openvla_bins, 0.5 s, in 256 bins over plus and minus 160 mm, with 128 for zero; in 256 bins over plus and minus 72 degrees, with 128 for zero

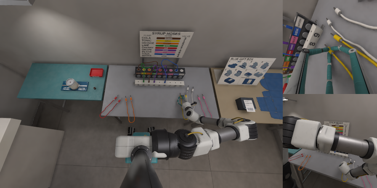R 410 30 1230, -2 -51 86, 1 86 51, 9, tips 0 -8 198, 10 4 199, -12 5 199. Base. Head 0 68. Camera 1168, -1 -37 -93

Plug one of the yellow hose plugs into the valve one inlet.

123 111 88 123 115 144 0 128 127 129 127 127 127 128 127 128 128 128 128 128 128
